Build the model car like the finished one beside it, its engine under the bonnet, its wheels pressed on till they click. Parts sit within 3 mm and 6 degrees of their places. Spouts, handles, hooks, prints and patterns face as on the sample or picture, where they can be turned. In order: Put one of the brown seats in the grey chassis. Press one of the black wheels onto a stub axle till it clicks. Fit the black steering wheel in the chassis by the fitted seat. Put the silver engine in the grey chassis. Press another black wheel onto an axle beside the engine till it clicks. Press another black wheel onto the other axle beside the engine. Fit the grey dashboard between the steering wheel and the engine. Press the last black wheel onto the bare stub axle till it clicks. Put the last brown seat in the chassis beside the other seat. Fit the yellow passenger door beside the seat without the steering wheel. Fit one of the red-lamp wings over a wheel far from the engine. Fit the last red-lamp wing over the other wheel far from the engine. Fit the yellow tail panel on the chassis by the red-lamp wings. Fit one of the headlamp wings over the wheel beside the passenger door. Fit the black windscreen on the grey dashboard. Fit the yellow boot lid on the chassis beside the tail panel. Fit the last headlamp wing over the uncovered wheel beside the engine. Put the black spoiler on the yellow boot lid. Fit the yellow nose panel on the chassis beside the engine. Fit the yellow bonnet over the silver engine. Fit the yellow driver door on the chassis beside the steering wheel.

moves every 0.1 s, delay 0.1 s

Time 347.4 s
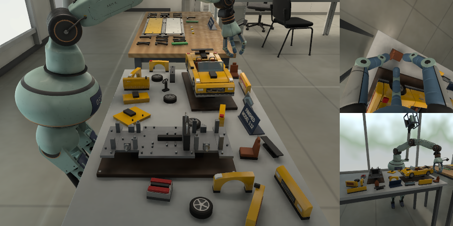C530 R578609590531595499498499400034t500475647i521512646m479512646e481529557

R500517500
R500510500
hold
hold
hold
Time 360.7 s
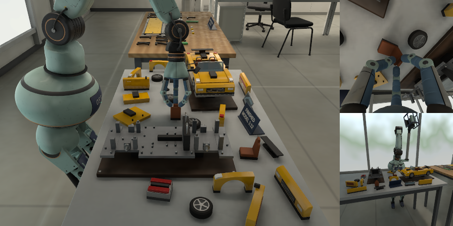C530 R505621483500597474498474403018t500490647i518510646m481511646e457489512

Rt500505497i493496497m507496497
Rt500509494i486491493m515492493
Rt500513491i479488488m520488489
Rt500511493i482490490
R500499500i483492490m517492491
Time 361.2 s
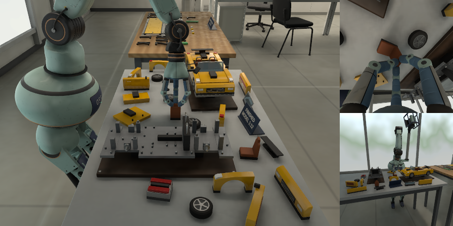C530 R505621483500597474498474403007t500498643i514507645m485507644e457489512

R500495499t500510494i483493491
R500490498500499500500
R499486492500497500500
R498484484501493501500
R498482473502486502500
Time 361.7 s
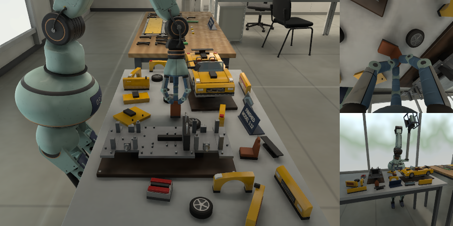C530 R505617481500597474500474403006t500498643i514507645m485507644e455487512

R498480463503479502500
R498480460503474501500
R497481460503470501500
R497482460502468501500
R498483462502468501500
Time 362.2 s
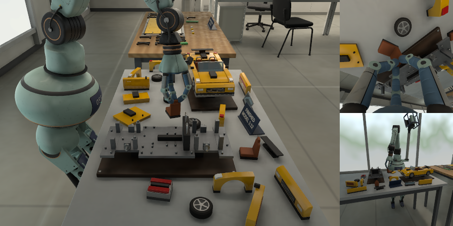C530 R504607463507598481539480410006t500498643i514507645m485507644e447483505

R498484462501467501500
R497484461501465500500
R497482458500463499500
R497482456499464498500
R497483456499467497500
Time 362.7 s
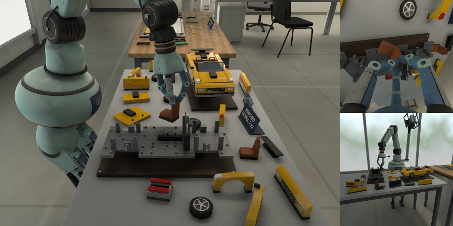C530 R503598441517598491585481450006t500498643i514507645m485507644e443483495

R498483457499470497500
R498487462498477498500
R499490468498484498500
R501496479499490498500
R502504487499495499500t500509495i482494490m518494491
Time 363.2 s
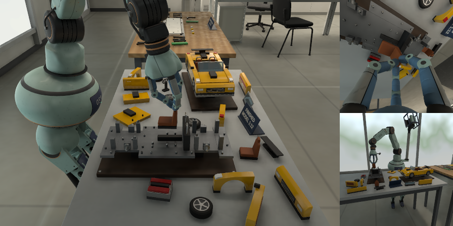C530 R502590420524597499597476495006t500498643i514507645m485507644e442488483

R504515493
R506522498
R505521500500500500500
R503515500
R502508500
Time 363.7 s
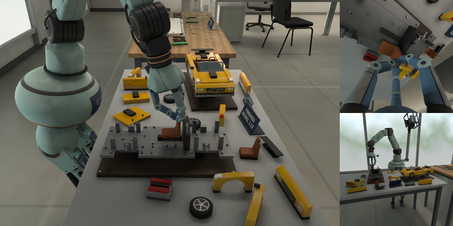C530 R504597416524597499597476500006t500498644i514507645m485508645e445493478

R501502501
hold
hold
hold
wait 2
R501501501500500502500
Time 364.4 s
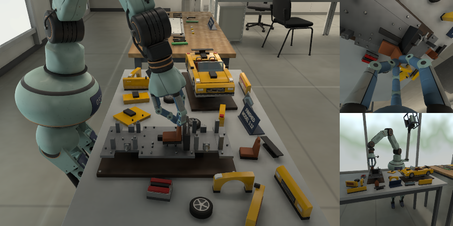C530 R504599416525597499597475500006t500498644i514507645m485508645e446494478

R503503501500501503500
R503503501501501503500
R502502501
R500505500
R500509500
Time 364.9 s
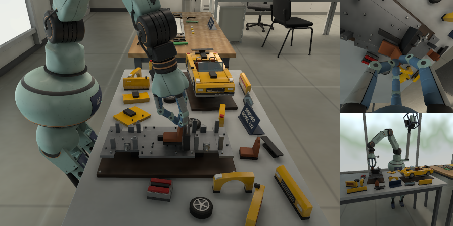C530 R505600417521598500598479499006t500498644i514507645m485508645e447495477

R500509500m518493490
R500507500
R500507500
R500508500
R500507500
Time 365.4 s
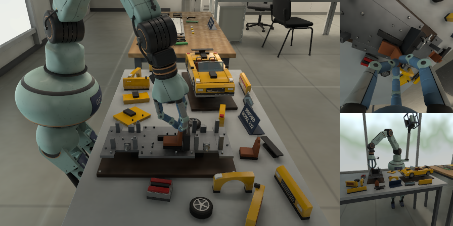C530 R505604417521598500598479499006t500498644i514507644m485508645e448497476

hold
Rt500508495i482495491
hold
Rt500506496i486496493m514494492
R499502500t500502499i495499498m505498498
R499501500500500500500t500499500i501500500m499500500
R499500500t500497500i503501500m497501500
Rt500495500i504502500m496502500
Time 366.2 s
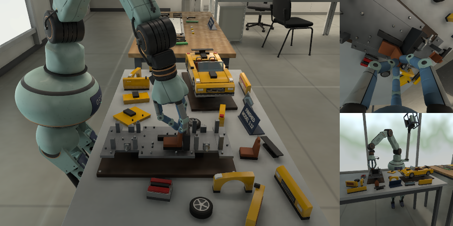C530 R505605417521598500598479499009t500497644i515508645m484508645e448497476

Rt500483502i508505501m492505501
Rt500484502i509506501
Rt500487502i507505502m498502501
R501499500t500494501i500501501m503499501
R500493500i495498501
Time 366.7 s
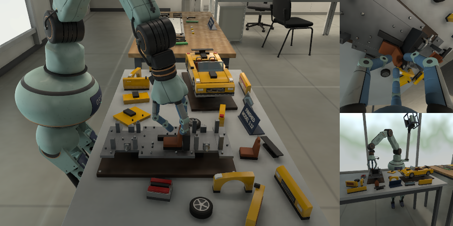C530 R505605417521598500598479499033t500480646i524514646m477513646e448497476

R500485500
R500481501
R501480505501501500500t500493500i505502500m495503500
R504482512504504501500t500481500i516509500m484509500
R506484521507508503500t500477500i520511500m480512500
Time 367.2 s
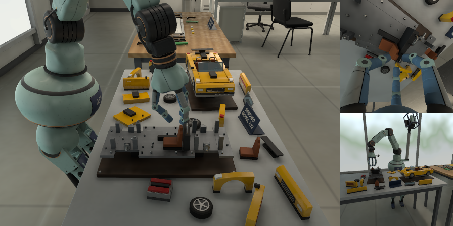C530 R506596419521598501598479497033t500475646i521512647m479512647e446494479

R510487534513514506500
R513490544518520509500
R515495550522526514500m497502500
R516499553525530519500
R517505554525532523500
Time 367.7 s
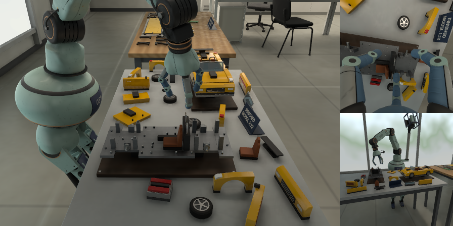C530 R511591441509596525591502460075t500454646i539523647m461523647e450494483

R516511551524531525500
R514523547522530528500
R512534540519527529500
R509541529516521526500
R506541519512516521500
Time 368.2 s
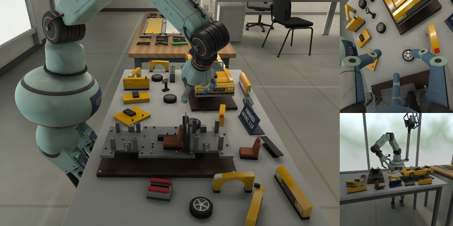C530 R518601467488578561544559433075t500454646i539523647m461523647e464511479

R503537511508511516500
R502533507505507511500
R501529503503504506500
R501526502
R500520501500501500500
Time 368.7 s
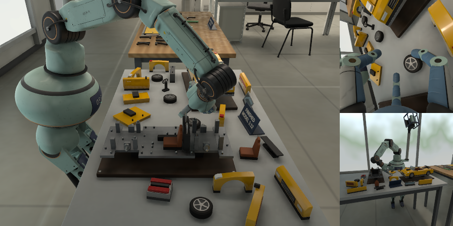C530 R519620471481567572518574436075t500454646i539523647m461523647e473531473

R500514500
R500508500
hold
hold
hold
R500507499
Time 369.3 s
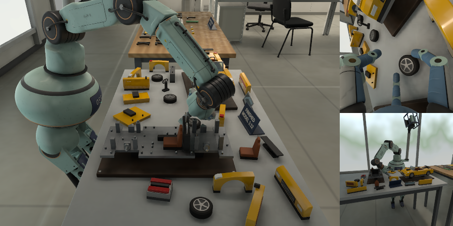C530 R520625472481567572518574435075t500454646i539523647m461523647e474536472

R501514499t500505500i496498500m504497500
R501515499
R501511500t500505500i496497500m504497500
R500506500t500505500i496497500m505498500
Rt500505500i495497500m505498500
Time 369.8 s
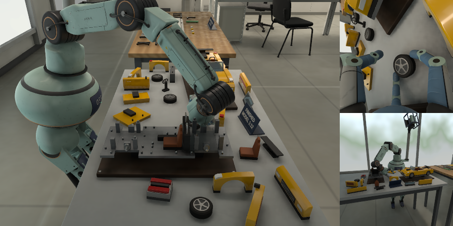C530 R520631471481567572518574435066t500459646i536521647m464520647e475540471

Rt500503500i496498499m504498499
Rt500508498i488494497m512493497
Rt500514495i479489492m521488492
Rt500515495i477488491m523488491
R500498500t500495502i498502501m502503501
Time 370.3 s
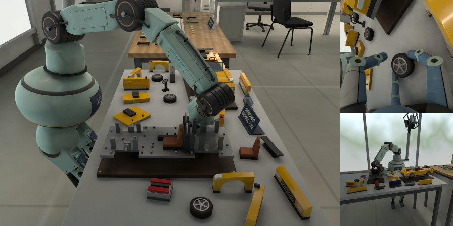C530 R520631471481567572518574435050t500472644i533514645m467513646e475540471

R500496500t500497504i500506501
R500494500t500497504
R500492499
R500493498498500500500t500504500i499501500
R500494498496500500500t500505500i499501500m502500499
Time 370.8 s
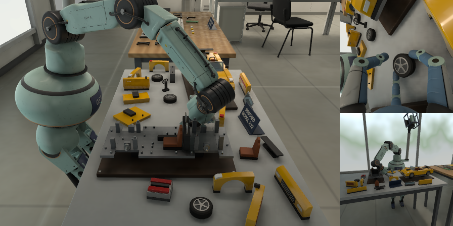C530 R520628471481567572518574435055t500472647i535519647m466518647e475539472

R501493497494500500500t500505500
R502493496491501500500t500505500i499500500
R502493494488501500500t500505500
R502493493485501500500t500505500i499500500m501500500
R502493493482501500500t500505500i499500500
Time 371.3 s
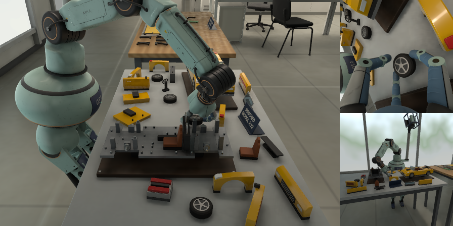C530 R521625468482578560517562424051t500479647i536520647m467519647e474530475

R502493493480502499500t500505500
R502493492479503498500t500505500
R503493492478503498500t500505500
R502494492478502498500t500505500
R502495493478502498500t500505500
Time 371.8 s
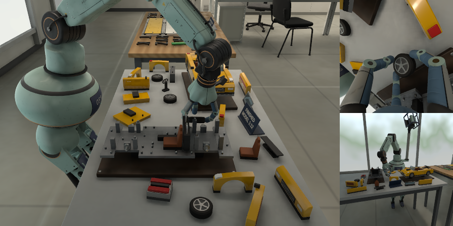C530 R522622463487595527514529405046t500487647i536521647m466519647e471514484

R502496493478503498500t500505500
R502496493477503497500t500505500
R502495493478503496500t500505500
R502495493479503496500t500502499i495497499m506497499
R502497493481503496500t500507495i486492496m514492496
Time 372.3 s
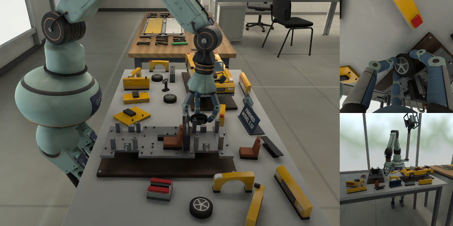C530 R523620458493599487509488401041t500494647i536521647m466519647e468504495

R503497493483502496500t500513490i476487492m524487491
R502498493485502497500t500517488i471485488m529485487
R502498493486502497500t500513491m529488487
R502498493488501497500t500511493i472487489
R503498493490501497500
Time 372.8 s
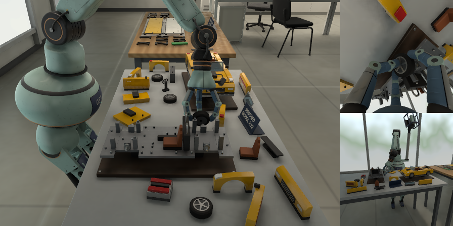C530 R524618453498592460503460408032t500500642i534516646m469514646e468501502

R501500494491501498500t500510494i471489489
R501501495493501498500
R501502496m529490488
R500504497498500500500
R500504499
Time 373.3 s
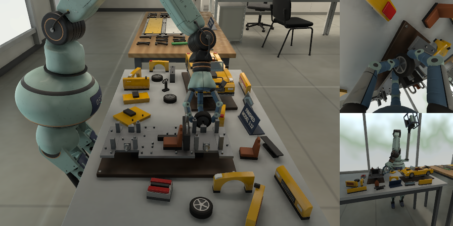C530 R525619450500586450500450414032t500499643i534516646m469514646e469501503

R500504500
R500502500
hold
Ri470490488m530490487
hold
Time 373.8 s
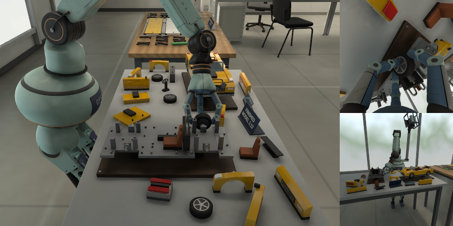C530 R525620450500586449501449414032t500499643i534516646m469514646e470503503

hold
hold
Rt500509494i470490488m530491487
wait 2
R499500498497499500500
R498501496495498501500t500508495m531491487
R499501496496498501500i469490488
